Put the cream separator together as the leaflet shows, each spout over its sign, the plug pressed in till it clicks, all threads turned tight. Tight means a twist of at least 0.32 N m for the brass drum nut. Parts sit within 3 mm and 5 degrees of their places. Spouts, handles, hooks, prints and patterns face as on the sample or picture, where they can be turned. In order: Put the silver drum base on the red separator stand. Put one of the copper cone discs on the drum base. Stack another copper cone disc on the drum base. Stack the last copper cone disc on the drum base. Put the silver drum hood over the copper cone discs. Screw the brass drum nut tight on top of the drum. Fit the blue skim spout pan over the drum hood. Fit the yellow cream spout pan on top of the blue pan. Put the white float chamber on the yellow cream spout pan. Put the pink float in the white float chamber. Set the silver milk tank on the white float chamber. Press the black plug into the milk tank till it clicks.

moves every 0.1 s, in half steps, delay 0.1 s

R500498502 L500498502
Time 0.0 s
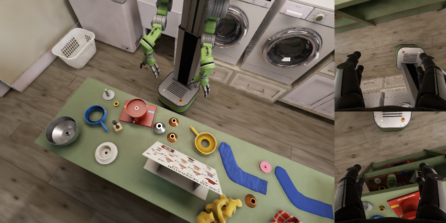C564 R477735454500600500581500441126t518426647i518574647m482574647r482426647e494690527 L565734415500600500419500559126t518574647i518426647m482426647r482574647e578694488

R491498508498506500500t500506500i500494500m500494500r500506500 L500500500500506500500
R474498513496514503500t500512500i500489500m500489500r500511500 L502500498502514498500
R448498524495520505500t500511500i500489500m500489500r500511500 L504502491502522498500
R420498537493524505500t500509499i500489499m500489499r500510499 L507504482502530498500
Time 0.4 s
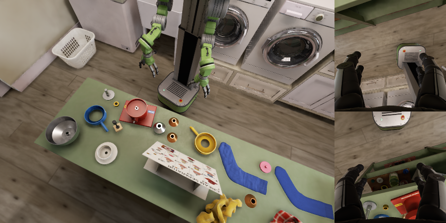C564 R474734455499600499577500436114t518435647i518565647m482565647r482435647e493690528 L565735414501600501423500564126t518574647i518426647m482426647r482574647e578694487

R401496545493526505500t500506500i500489500m500489500r500511500 L511506473502536498500
R395496546495524507500t500505500i500489500m500489500r500511500 L514506467502538498500e498498466
R395496546495522507500t500505500i500488500m500488500r500512500 L515508461502538498500e498492466
R397498546495522507500t500507500i500489500m500489500r500511500 L517508458502536498500e497496462
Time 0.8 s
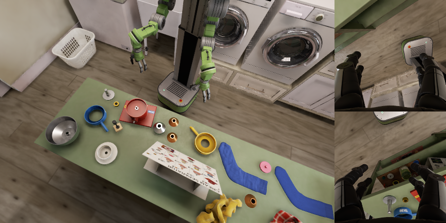C564 R453734464494600495564500423093t518443647i518552647m482552647r482448647e490692533 L568736408503600502443500582126t518574647i518426647m482426647r482574647e577695481

R397496546496520509500t500508500i500489500m500489500r500511500e487508505 L518506456501536496500e496498458
R397496546496520511500t500508500i500488500m500488500r500512500e489498504 L518504454501538494500e496500456
R397494546494520511500t500509500i500488500m500488500r500512500 L517504450501538494500
R397496546494518511500t500509500i500488500m500488500r500512500 L519504450500536492500
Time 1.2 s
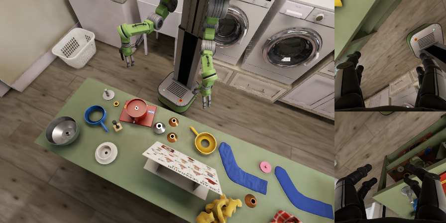C564 R431733473488599492552500415070t518453647i518539647m482539647r482461647e485693535 L572738398506600503467499594126t518574647i518426647m482426647r482574647e577694472

R396496544496518511500t500509500i500495500m500495500r500505500 L519500450500536490500
R396496544496518513500t500510500i500495500m500495500r500505500 L519498450500534488500
R396496544494520513500t500512500i500497500m500497500r500503500 L517498448500534488500
R397496546496520513500t500504499i500491498m500491498r500509498 L517498450500536488500
